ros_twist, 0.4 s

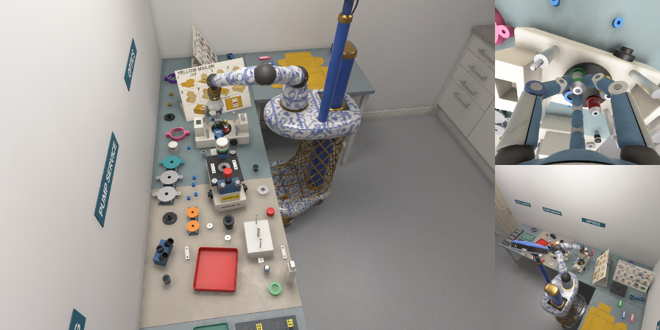R 499 12 922, 3 -2 -100, -97 23 -4, 18, tips 0 -16 146, 15 8 146, -16 9 145. Base. Camera 495 1402 2093, -8 -66 -75, -99 12 0

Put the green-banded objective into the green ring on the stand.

twist: {linear: {x: 0.001, y: -0.001, z: -0.003}, angular: {x: 0.02, y: -0.03, z: -0.82}}
gripper: {position: 0.020}
thumb: {thumb_x: 0.000, thumb_y: -0.057, thumb_z: 0.030}
index: {index_x: 0.068, index_y: 0.036, index_z: 0.043}
middle: {middle_x: -0.064, middle_y: 0.040, middle_z: 0.045}
cmd_vel: {linear: {x: 0.000, y: 0.000}, angular: {z: 0.000}}
